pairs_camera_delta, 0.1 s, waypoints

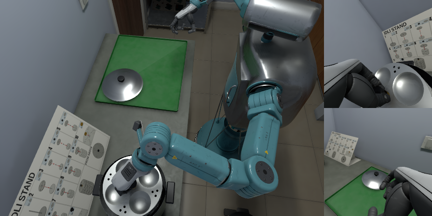R 102 -353 1062, 3 90 44, -100 4 1, 29, tips 17 17 107, 16 77 108, 6 44 74. L -98 227 668, 2 52 86, 75 -57 33, 9, tips 20 -30 125, 18 -55 126, 4 -53 126. Base. Camera 989, -2 -52 -86

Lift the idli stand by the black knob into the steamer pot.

R: position x=+1 y=-1 z=+0 rotation rx=-0.3 ry=-0.2 rz=+0.1 thumb thumb_x=+0 thumb_y=+0 thumb_z=+0 index index_x=+0 index_y=+0 index_z=+0 middle middle_x=+0 middle_y=+0 middle_z=-1 | L: position x=+3 y=+26 z=+46 rotation rx=+0.2 ry=+0.4 rz=+0.3 grip=-9 thumb thumb_x=-1 thumb_y=-28 thumb_z=-11 index index_x=+2 index_y=+20 index_z=-9 middle middle_x=+0 middle_y=+11 middle_z=-5 | base forward=+0 left=+1 turn_left=+0.0
